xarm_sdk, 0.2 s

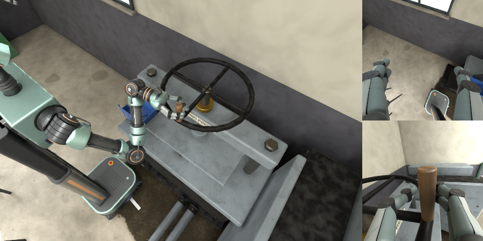R 431 -544 568, 19 -97 -12, -98 -19 0, 18, tips 0 -20 147, 12 14 147, -12 16 147. L 304 484 742, 56 29 -77, 41 -91 -4, 126, tips 0 75 145, 12 -74 147, -12 -74 147. Camera 66 -825 1247, 41 33 -85, 62 -78 0
right.set_servo_cartesian([430.6, -544.5, 567.8, 179.7, -83.0, -78.8])
right.set_gripper_position(120)
right.move_thumb(0.0, -20.0, 147.1)
right.move_index(11.5, 13.9, 146.7)
right.move_middle(-11.5, 15.9, 147.0)
left.set_servo_cartesian([303.5, 484.2, 741.9, -177.0, -39.2, 22.4])
left.set_gripper_position(850)
left.move_thumb(0.0, 75.2, 145.4)
left.move_index(11.5, -74.1, 146.5)
left.move_middle(-11.5, -74.1, 146.5)

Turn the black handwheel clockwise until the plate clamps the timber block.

right.set_servo_cartesian([448.7, -495.4, 562.6, 179.7, -77.6, -73.2])
right.set_gripper_position(23)
right.move_thumb(0.0, -15.8, 145.4)
right.move_index(11.5, 13.7, 146.5)
right.move_middle(-11.5, 14.4, 146.3)
left.set_servo_cartesian([303.2, 484.2, 741.9, -177.2, -39.2, 22.4])
